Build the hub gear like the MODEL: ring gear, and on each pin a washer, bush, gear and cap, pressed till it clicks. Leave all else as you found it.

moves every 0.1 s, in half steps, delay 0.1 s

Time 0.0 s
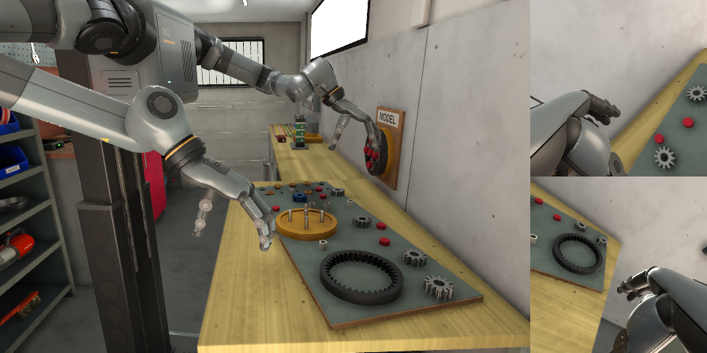C517 R487561369501600500599499485096t517487622i529606624m506607625r482607621e381479351 L561547465500600500401500515096t517513622i529394623m506393625r482393621e502501554

hold
B500500498
B500500491
B500500482
B500500472
L498500496 B500500463
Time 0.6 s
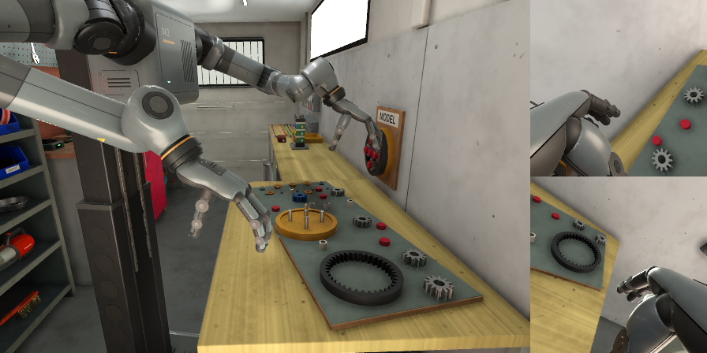C517 R485561367501600500599499483096t517487622i529606624m506607625r482607621e378479352 L561547462500600500402500518096t517513622i529394623m506393625r482393621e504501552

R496500497 B500500455
B500500449
L499498498 B500500443
B500500437
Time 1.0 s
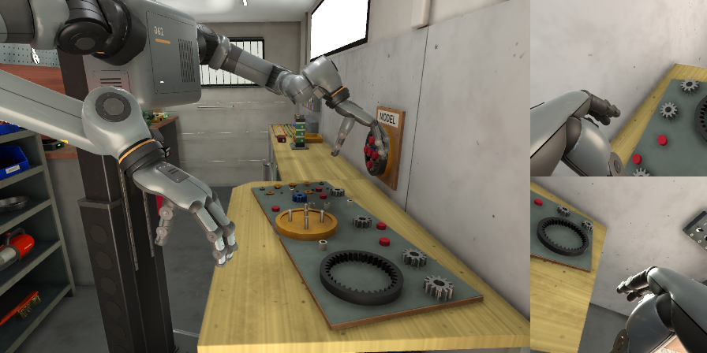C517 R471561359501600500596499471096t517487622i529606623m506607625r482607621e363479358 L559547443500600500405500530096t517513622i529394623m506393625r482393621e514501539

B500500430
B500500426
R499500499 L499500499 B500500422
B500500419
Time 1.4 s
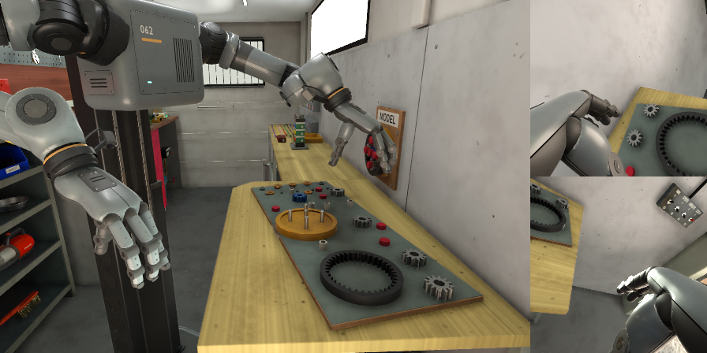C517 R447561350501600500588499452096t517487622i529606623m506607625r482607621e342479370 L550547414500600500413500548096t517513622i529394623m506393625r482393621e525501518

B500500417
R499500502 B500500416
B500500416
B500500417
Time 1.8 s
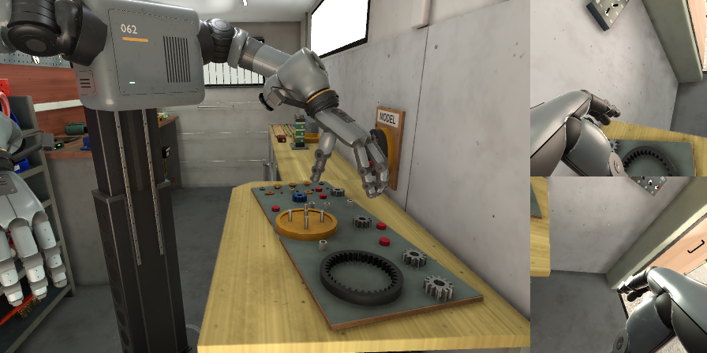C517 R417561345501600500574499432096t517487622i529606623m506607625r482607621e320479391 L532547382500600500427500568096t517513622i529394623m506393625r482393621e534501489

B500500420
B500500423
B500500427
B500500432
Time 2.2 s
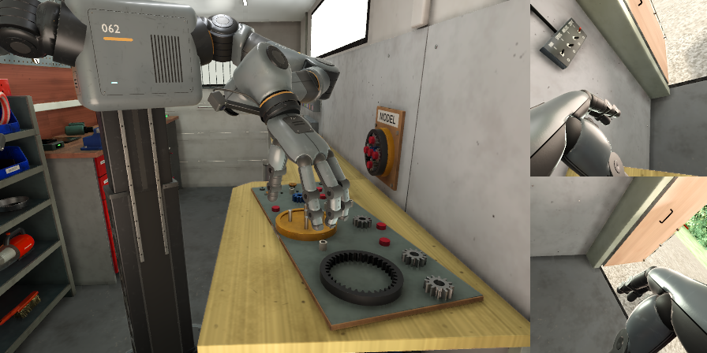C517 R387561348501600500555499417096t517487622i529606623m506607625r482607621e304479415 L508547356500600500445500584096t517513622i529394623m506393625r482393621e535501460

B500500438
B500500444
B500500451
R502498500 B500500458
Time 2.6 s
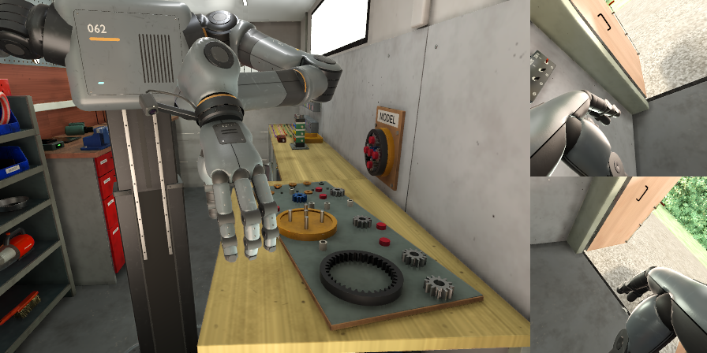C517 R364561355501600500538499408096t517487622i529606623m506607625r482607621e295479437 L484547340500600500462500593096t517513622i529394623m506393625r482393621e531501437

L502500500 B500500467
L504500502 B500500475
R502500500 B500500484
R504500498 L504500502
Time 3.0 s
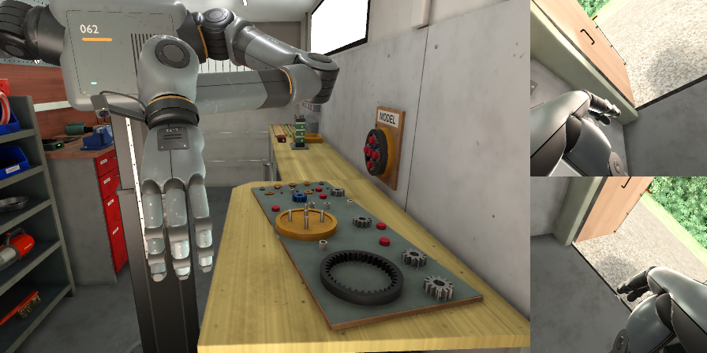C517 R352561361501600499528499404096t517487622i529606623m506607625r482607621e292479450 L470547334500600500472500596096t517513622i529394623m506393625r482393621e526501425

B507500499
B521500501
L502502494 B537500500
B546500500
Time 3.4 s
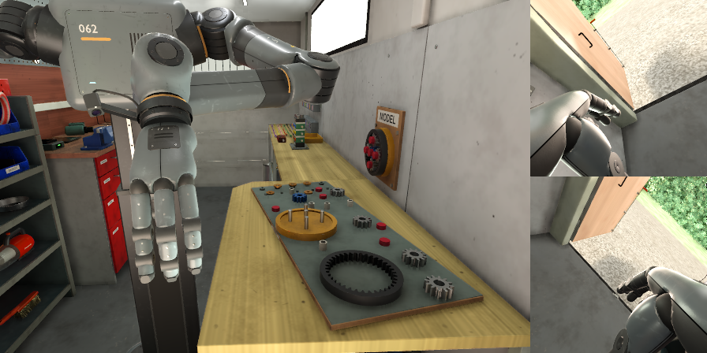C517 R352560360501600499527499404096t517487622i529606624m506607625r482607621e293479448 L470546331500600499474501596096t517513622i529394623m506393625r482393621e527501420

B548500500
B541500500
B527500500
hold
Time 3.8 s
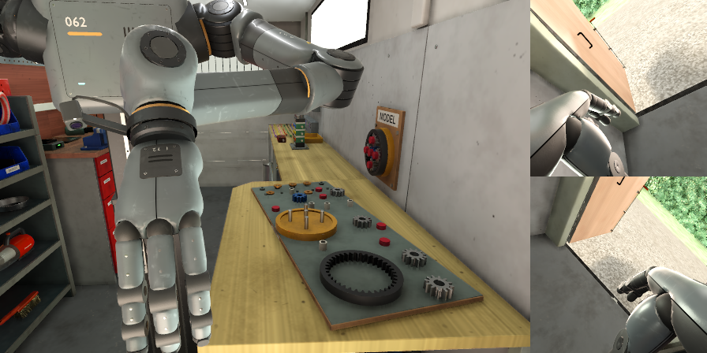C517 R358562338500600500527500404096t517487622i529606623m506607625r482607621e298479429 L476548309500600501474499596096t517513622i529394623m506393625r482393621e532501401

B500500504
B498500510
B499500517
B500500524
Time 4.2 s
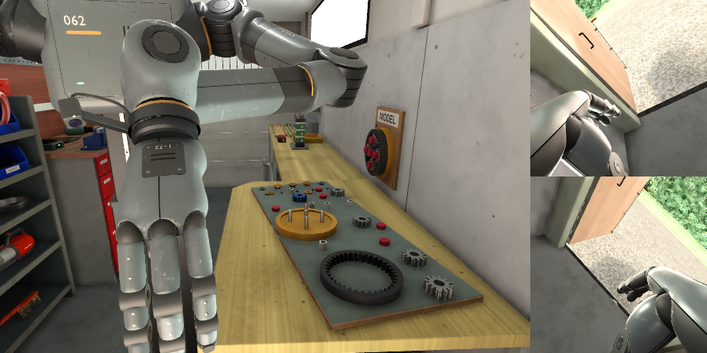C517 R358561338501600499528499404096t517487622i529606623m506607625r482607621e299479425 L477546310500600500473500596096t517513622i529394623m506393625r482393621e533501400

R506504488 B500500531
L506504496 B500500537
B500500542
R499496508 B500500547
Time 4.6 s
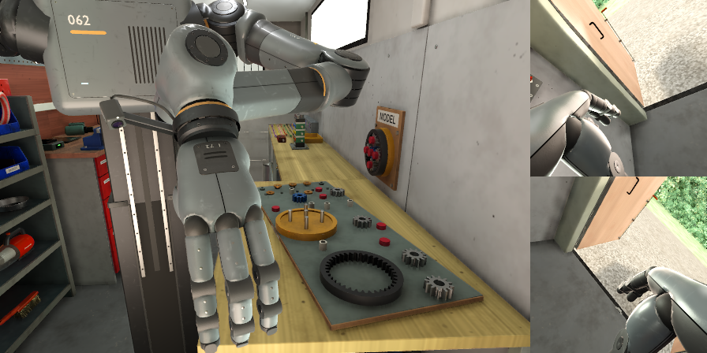C517 R369561331501600500536500407096t517487622i529606623m506607625r482607621e301479415 L489547314500600501464499593096t517513622i529394623m506393625r482393621e537501410

B500500552
B500500557
B500500562
B500500566
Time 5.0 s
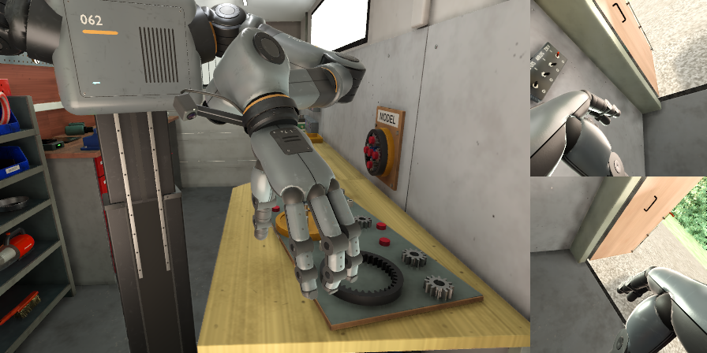C517 R387561325501600499550499413096t517487622i529606623m506607625r482607621e307479397 L508546327500600500451500587096t517513622i529394623m506393625r482393621e541501429

B500500571
R501498504 L501498504 B500500575
B500500578
B500500580
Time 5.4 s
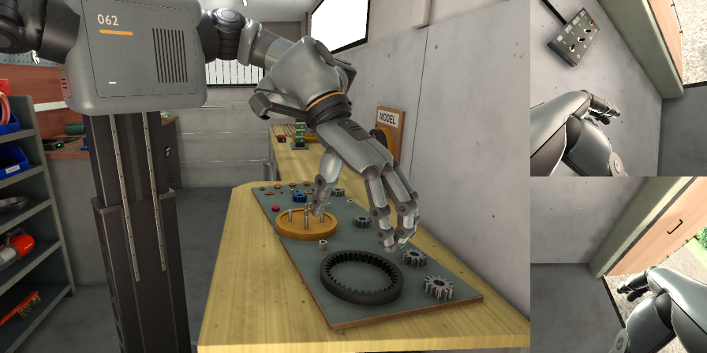C517 R412561321501600500567499426096t517487622i529606623m506607625r482607621e320479375 L531547348500600500434500575096t517513622i529394623m506393625r482393621e542501454

R501500498 L500500500 B500500582
B500500584
B500500586
B500500587
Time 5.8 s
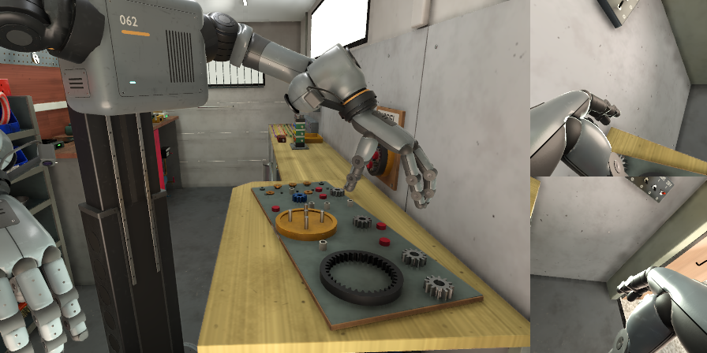C517 R443561322501600500583499444096t517487622i529606623m506607625r482607621e340479352 L551547377500600500418500557096t517513622i529394623m506393625r482393621e536501483

B500500587
B500500587
R500500500 L500500500 B500500586
B500500585
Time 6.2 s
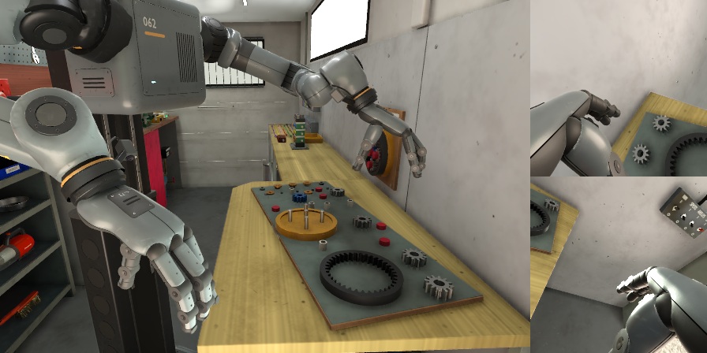C517 R474561333501600500594499467096t517487622i529606623m506607625r482607621e367479335 L565547413500600500406500534096t517513622i529394623m506393625r482393621e523501512

B500500583
B500500581
B500500579
B500500576
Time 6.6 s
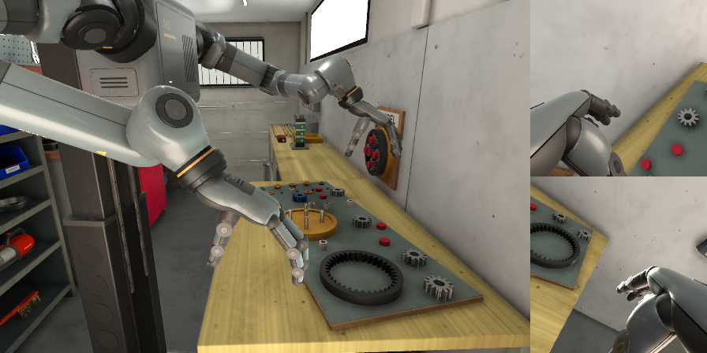C517 R500561349501600500600499492096t517487622i529606623m506607625r482607621e396479325 L568547450500600500400500509096t517513622i529394623m506393625r482393621e503501535

B500500572
B500500567
B500500563
B500500559
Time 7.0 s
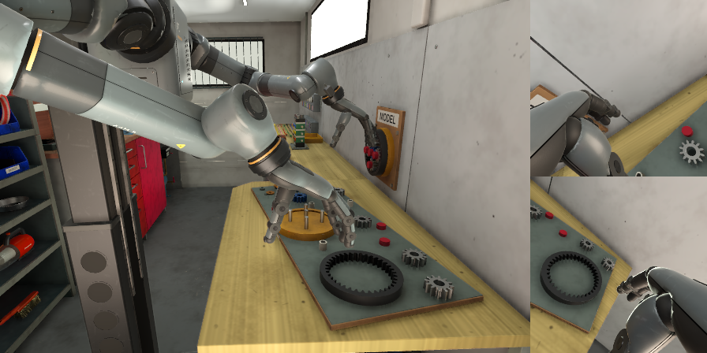C517 R519561369501600500599499513096t517487622i529606623m506607625r482607621e422479322 L564547482500600500401500487096t517513622i529394623m506393625r482393621e482501551

R498500498 L500500498 B500500554
B500500548
B500500542
B500500537
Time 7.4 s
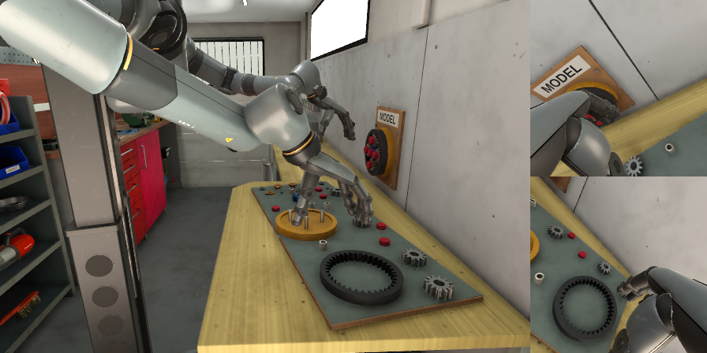C517 R530561386500600500596499530096t517487622i529606623m506607625r482607621e442479325 L556547505500600500404500471096t517513622i529394623m506393625r482393621e464501559

L500498498 B500500531
B500500525
R500500498 L500500498 B500500518
B500500512
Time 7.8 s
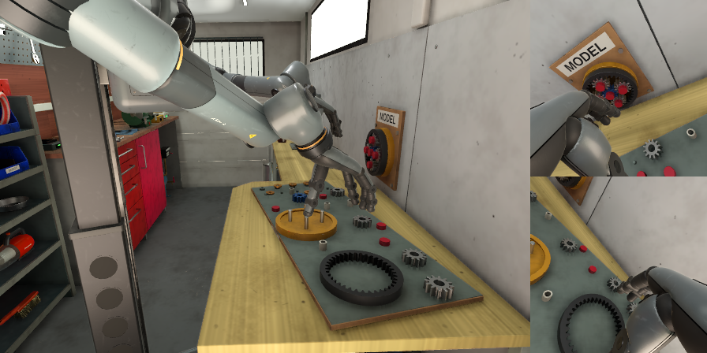C517 R535561397500600501592499539096t517487622i529606623m506607625r482607621e454479327 L549546518500600500407500462096t517513622i529394623m506393625r482393621e452501563

R498500498 L500500498 B500500506
hold
hold
hold
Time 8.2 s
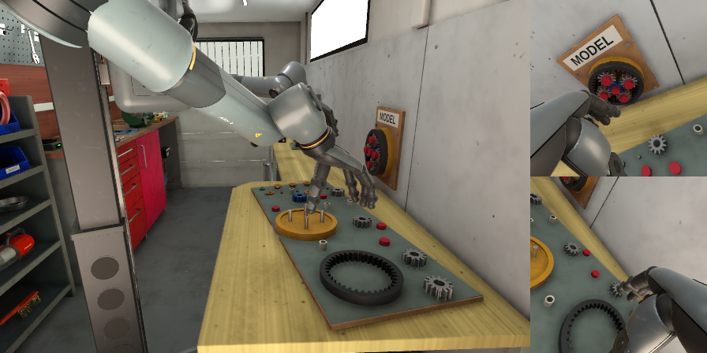C517 R536561399500600501591499541096t517487622i529606623m506607625r482607621e456479328 L548547521500600500408500460096t517513622i529394623m506393625r482393621e450501564

hold
Lr501513502
Lr504545493
Lr505561469
Lr503548451
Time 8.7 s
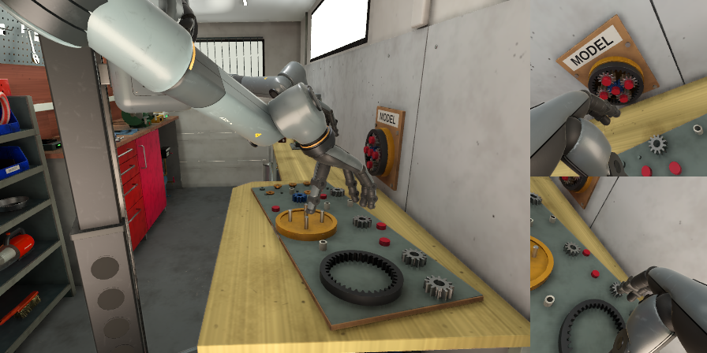C517 R536561399500600501591499541096t517487622i529606623m506607625r482607621e456479328 L548547521500600500408500460096t517513622i529394623m506393625r485425620e450501564

Lr501522455
hold
hold
Lr500500497
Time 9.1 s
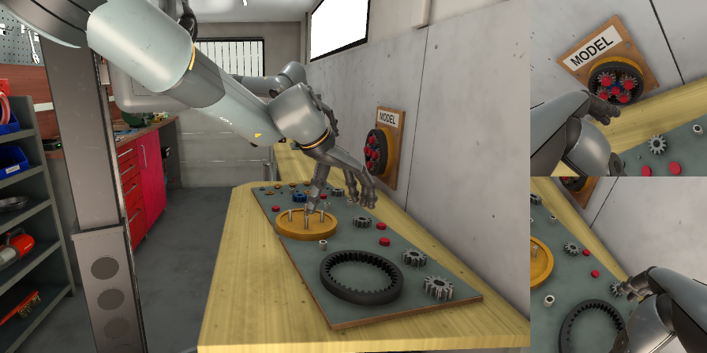C517 R536561399500600501591499541096t517487622i529606623m506607625r482607621e456479328 L548547520500600500408500460096t517513622i529394623m506393625r487460569e450501564

hold
Rr501487501
Rr503461495
Rr505440469
Rr504449452
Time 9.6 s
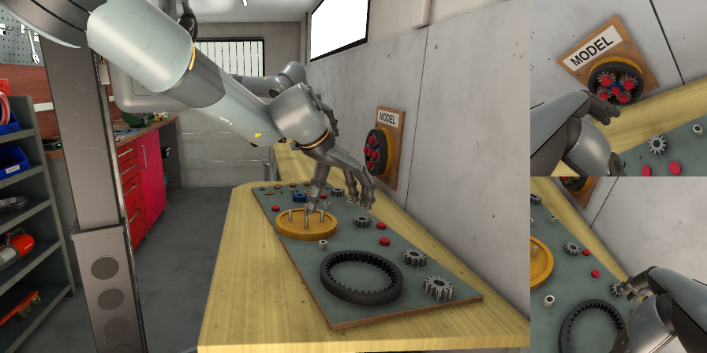C517 R536561399500600501591499541096t517487622i529606623m506607625r484590622e456479328 L548547520500600500408500460096t517513622i529394623m506393625r487460567e450501564

Rr501475453
hold
Rr500500491
Rt500501500i500499500m500499500r500500498 Lt500499500i500501500m500501500
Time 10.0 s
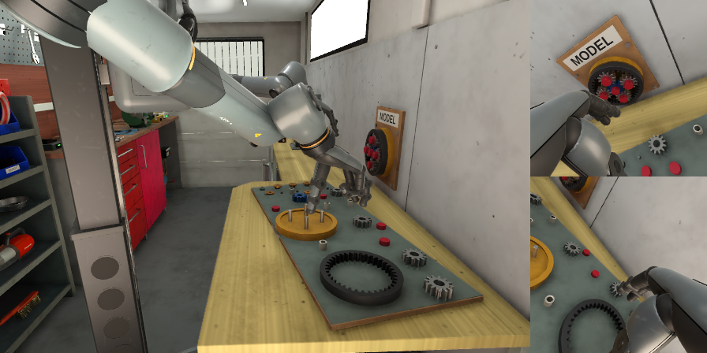C517 R536561399500600501591499541096t517487622i529606623m506607625r487540569e456479328 L548547520500600500408500460096t517513622i529394623m506393625r487460567e450501564

R502502498500496500500t500506502i499494501m500493500r500500499 Lt500494502i499506501m500507500
R506504497500492500500t500512502i499489501m500488500 Lt500488502i499511501m500512500
R511508491500484500500t500514502i499486501m500488500 L499504492500502500500t500486502i499514501m500512500
R516512486500476500500t500511500i499488500m500488500 L499508476500506500500t500489500i499512500m500512500
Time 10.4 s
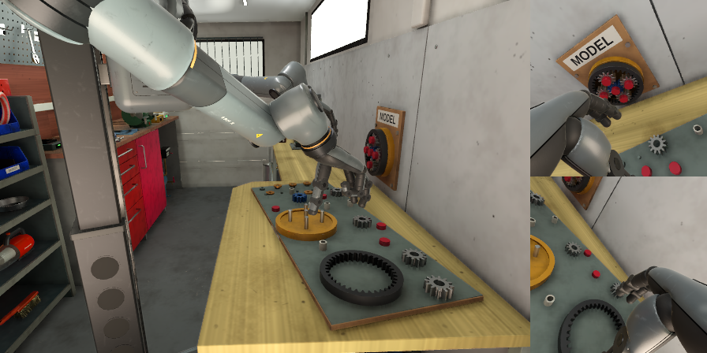C517 R537561399501600501590499543090t517493624i528599625m506600625r487540567e457478328 L548547520500600500408500460091t517507624i528401625m506400625r487460567e450501564

R518514484500470500500t500509499i499489500m500488500 L498514453500512500500t500491499i499511500m500512500
R520514485500466500500t500508499i499489500m500488500e546456506 L497520433500520500500t500492499i499511500m500512500
R520514487500464500500t500511500i499489500m500488500e553454511 L495526417500526500500t500488500i499511500m500512500
R520512489500464500500t500503500i500499500m500499500e558450516 L494528406500530500500t500497500i500501500m500501500
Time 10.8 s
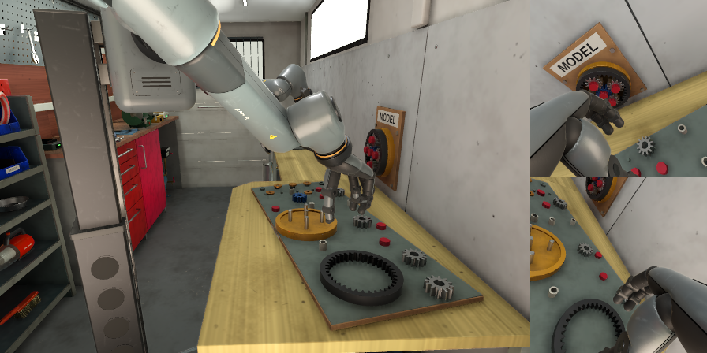C517 R541564396500600500579499562061t517507624i527584625m506585625r487540567e465470329 L547549511500600500405500468062t517493624i527416625m506415625r487460567e452503561

R516510488500468500500t500512499i500496499m500496499r500500498e550456517 L494526412500530500500t500488499i500504499m500504499r500500498
R515508490500474500500t500501500i500497500m500496500r500499500e540472516 L496522427500528500500t500499500i500503500m500504500r500500499
R511508491500476500500t500504500r500500501e534482515 L494518437498526500500t500496500
R511508491498474500500t500506500i500496500m500497500r500500501e534488515 L494520439498524500500t500493500i500504500m500504500
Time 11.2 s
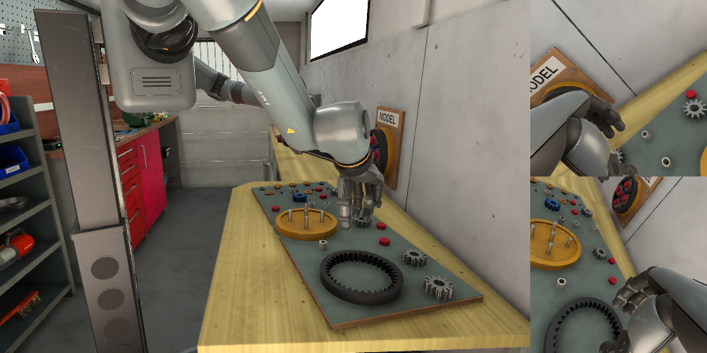C517 R544567394500600501562499578045t517516623i526577624m506578624r487540566e476461332 L546555493500600501401500490045t517483623i526422624m506422624r487460566e457506556

R509508491498474502500t500501500i500499500m500499500e531496512 L494520439500524500500t499500500i500501500m500501500r500500501
R511506493500472502500t500504500i500498500m500497500e520514505 L497520435500526500500t500496500i500502500m500502500
R511510491500468500500t500498500i500501500m500501500e505540495 L498522425498532500500t500502500i500499500m500499500
R513512490500466500500m500501500 L495524419500534500500
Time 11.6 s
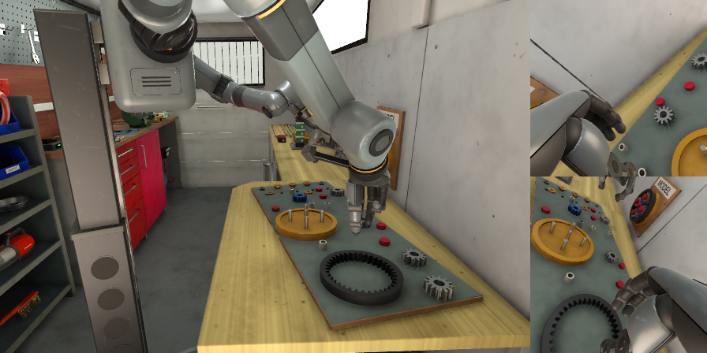C517 R547569392500600500546500589040t517519623i526575625m506575624r487540567e482461334 L545559479500600500400500508040t517481623i526425625m506425624r487460567e461508551

R513512490500464502500 L495522417500534500500
R513510490500464502500 L493524416498536500500
R515510490500464500500 L495526419498536500500e529498462
R515512492500464500500 L495526421500534498500e532496460
